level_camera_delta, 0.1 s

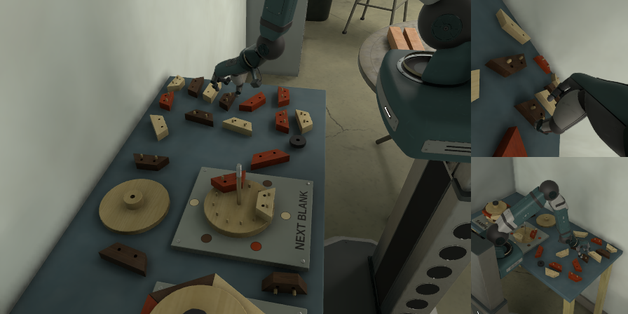R -33 582 968, -4 95 31, -94 -14 30, 31, tips 15 15 125, 15 78 126, 7 44 74. Base. Camera 631, -1 66 75, 100 1 0

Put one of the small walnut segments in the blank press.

R500515500500500500492t500506500i500495500m500500500 B500500500
